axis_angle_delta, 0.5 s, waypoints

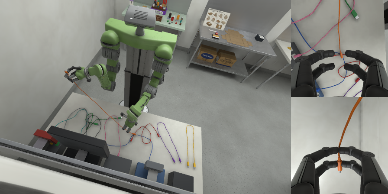R 345 -425 369, 20 -92 -35, 98 21 0, 0, tips 19 -8 131, 18 5 130, -18 11 129, -18 -10 129. L 494 91 141, -3 -8 -100, -95 31 0, 22, tips 19 20 131, 18 -19 130, -18 -19 131, -18 19 130. Base. Camera 894 175 1124, -59 -2 -81, -23 96 14

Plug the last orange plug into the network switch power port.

right position: -1.4 -6.2 0.1; rotation: -0.42 -0.90 -0.10 0.7; thumb: -0.1 2.3 -2.1; index: 0.0 -3.3 -3.3; middle: 0.0 -3.1 -2.7; ring: 0.0 3.2 -2.8
left position: 0.0 0.0 0.0; gripper: 2.2; thumb: 0.0 0.0 0.0; index: 0.0 0.0 0.0; middle: 0.0 0.0 0.0; ring: 0.0 0.0 0.0
base: 0.0 0.0 0.0
